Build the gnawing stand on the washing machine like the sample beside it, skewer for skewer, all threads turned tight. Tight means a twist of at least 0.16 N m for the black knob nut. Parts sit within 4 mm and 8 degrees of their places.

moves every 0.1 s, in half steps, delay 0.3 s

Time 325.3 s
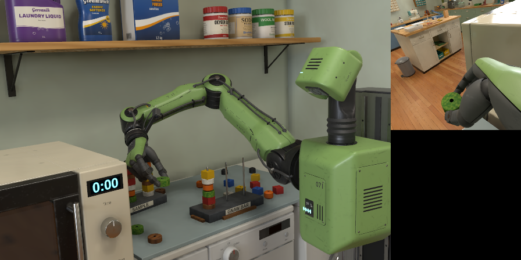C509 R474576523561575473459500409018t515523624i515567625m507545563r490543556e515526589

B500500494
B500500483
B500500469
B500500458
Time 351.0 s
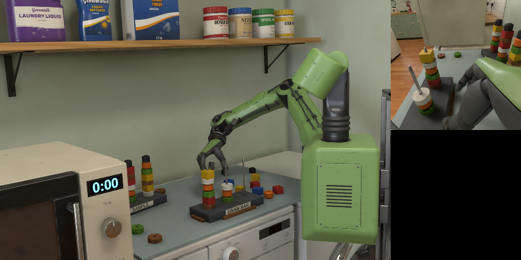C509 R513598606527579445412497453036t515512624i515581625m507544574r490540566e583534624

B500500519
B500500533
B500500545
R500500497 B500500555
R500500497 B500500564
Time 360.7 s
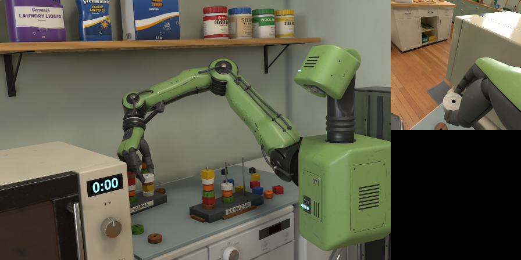C509 R464576532535593485460500408019t515523624i515569625m507545563r490543556e520515584

B499500501
B495500507
B487500517
B477499530
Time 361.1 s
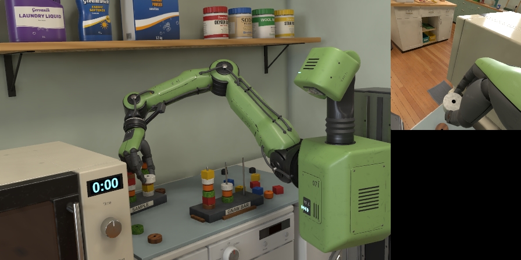C509 R464576532534593485460500408019t515523624i515569625m507545563r490543556e521515584

B468499543
R504496498 B460498552
B454497560
B448497568
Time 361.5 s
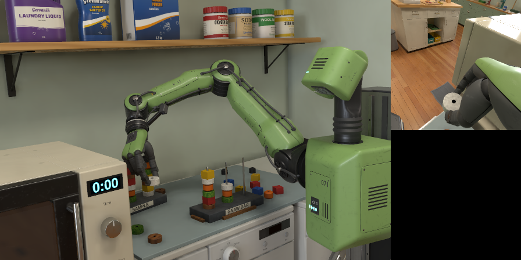C509 R469576526536593487466500406019t515523624i515569625m507545563r490543556e522515583

R503500500 B445496571
B442496575
B441496576
B442496575
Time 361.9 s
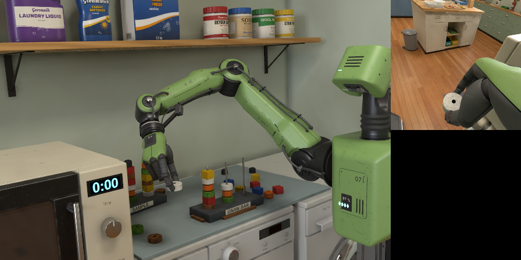C509 R486576510537593494484500401019t515523624i515569625m507545563r490543556e527515576

B445496572
R498500499 B449496566
B454497558
B461498549
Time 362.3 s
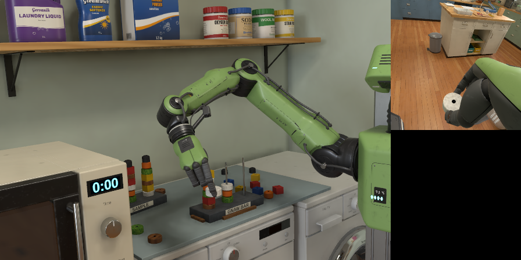C509 R507576498537593502505500400019t515523624i515569625m507545563r490543556e534515570

B470498538
B479499528
R495502496 B488499515
R496500499 B495499504
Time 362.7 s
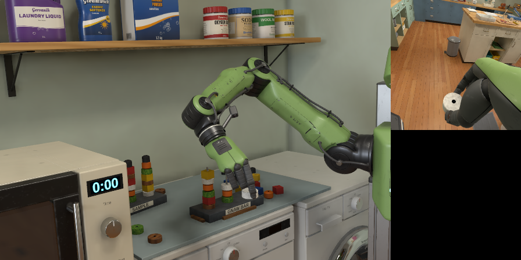C509 R528576490536593509523500403019t515523624i515569625m507545563r490543556e542515566

B500499494
B501499483
B500499472
B500499462
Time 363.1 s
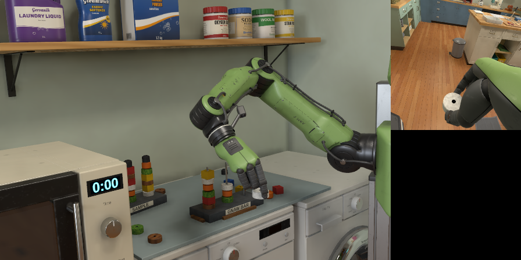C509 R534576490536593511528500404019t515523624i515569625m507545563r490543556e544515566

R500498503 B500499452
B500499444
B500499437
B500499431
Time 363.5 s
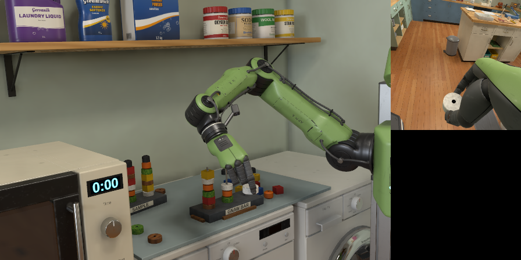C509 R528576501537593507518500402019t515523624i515569625m507545563r490543556e545515574

B499499426
R500500500 B499499423
B500499421
B500499420
